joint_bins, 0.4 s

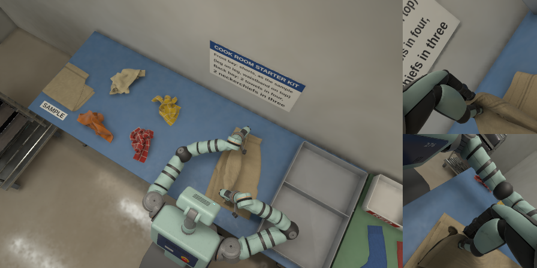R joints 94 67 -32 137 137 -91 38, 362 -75 132, 0 -1 -100, 7 100 -1, 0, tips 11 25 104, 17 37 104, 3 39 105. L joints 103 26 -49 67 59 -90 71, 758 0 95, 30 8 -95, -94 17 -28, 0, tips 14 -24 104, 18 -37 104, 4 -34 103. Torso joints 89. Base. Camera 132 -111 1707, 28 19 -94, 51 -86 -2

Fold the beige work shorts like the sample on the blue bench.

157 104 114 111 129 124 139 0 128 128 128 128 128 128 128 128 128 129 144 132 137 148 127 122 0 128 128 128 128 128 128 128 128 128 128 128 128 128
